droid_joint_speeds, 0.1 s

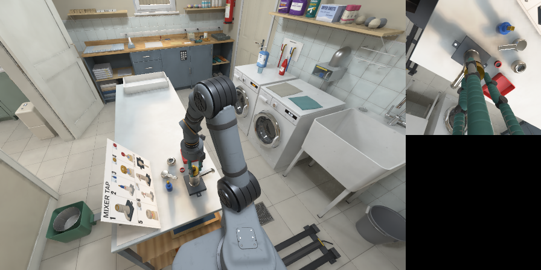R joints 18 -32 22 131 -8 32 -166, 480 15 1001, 0 0 -100, 14 99 0, 48. Torso joints 858. Base. Camera 18 140 1697, 68 -26 -69, -35 -94 0

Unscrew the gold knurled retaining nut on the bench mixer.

[0.00, 0.00, 0.00, 0.00, 0.00, 0.00, 0.00, 0.70, 0.000, 0.000, 0.000, 0.00]
